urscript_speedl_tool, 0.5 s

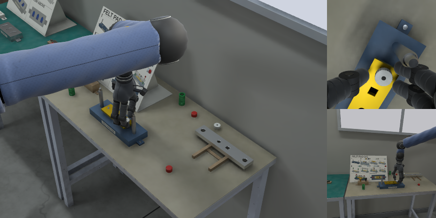R -137 1151 1373, 0 100 -1, -42 -1 -91, 34, tips 0 -29 176, 15 27 178, -15 28 178. Base. Camera 1221, 0 63 78, 100 0 0

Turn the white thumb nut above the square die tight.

speedl(in_tool([-0.002, -0.001, 0.000, 0.00, 0.00, 0.07]), a=5)
rq_move(215)
set_thumb([0.000, 0.008, 0.001])
set_index([0.000, -0.010, 0.000])
set_middle([0.000, -0.011, 0.000])
set_base([0.000, 0.000, 0.000])
